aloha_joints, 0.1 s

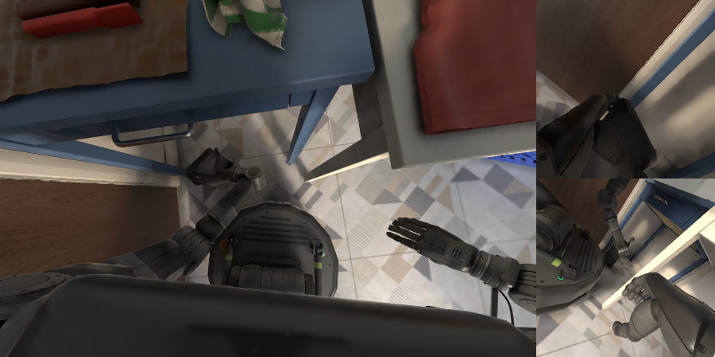R joints -8 111 -61 121 -131 -46 155, 200 -355 437, 8 19 -98, 38 90 21, 50, tips 15 14 124, 21 79 125, 4 79 125, -13 79 122, -27 82 110. L joints 24 2 -33 68 114 110 27, 394 297 302, 64 73 -24, 75 -66 -1, 96, tips 15 26 116, 21 -117 117, 5 -116 120, -12 -115 117, -29 -110 98. Torso joints 5. Base. Head 5 55. Camera 302 5 970, 7 5 -100, 7 -100 -5
[0.425, 0.042, -0.571, 1.185, 1.985, 1.920, 0.475, 1.00, 0.015, 0.026, 0.116, 0.021, -0.117, 0.117, 0.005, -0.116, 0.120, -0.012, -0.115, 0.117, -0.029, -0.110, 0.098, -0.143, 1.945, -1.066, 2.114, -2.290, -0.800, 2.712, 0.52, 0.015, 0.014, 0.124, 0.021, 0.079, 0.125, 0.004, 0.079, 0.125, -0.013, 0.079, 0.122, -0.027, 0.082, 0.110, 0.005, 0.000, 0.000, 0.000, 0.087, 0.958]

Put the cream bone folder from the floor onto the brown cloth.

[0.384, 0.069, -0.607, 1.228, 1.961, 1.894, 0.466, 1.00, 0.011, 0.009, 0.122, 0.021, -0.096, 0.124, 0.005, -0.102, 0.122, -0.011, -0.103, 0.121, -0.029, -0.111, 0.098, -0.143, 1.945, -1.065, 2.114, -2.290, -0.800, 2.713, 0.52, 0.015, 0.014, 0.124, 0.021, 0.079, 0.125, 0.004, 0.079, 0.125, -0.013, 0.080, 0.122, -0.027, 0.082, 0.110, 0.005, 0.000, 0.000, 0.000, 0.087, 0.957]
